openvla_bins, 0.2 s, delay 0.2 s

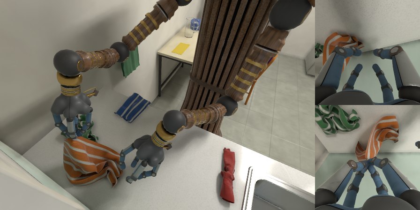R -331 110 633, -19 86 48, 29 51 -81, 0, tips 0 -7 178, 14 -1 180, 0 13 179, -13 -2 181. L -104 268 650, -58 75 33, 81 57 13, 56, tips 0 38 179, 38 0 178, 0 -37 179, -37 0 179. Camera 1701, 0 -67 -75

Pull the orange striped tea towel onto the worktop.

129 118 117 128 128 128 0 128 128 128 128 128 128 128 128 128 128 128 128 128 128 128 128 128 128 73 128 128 128 128 128 128 128 128 128 128 128 128
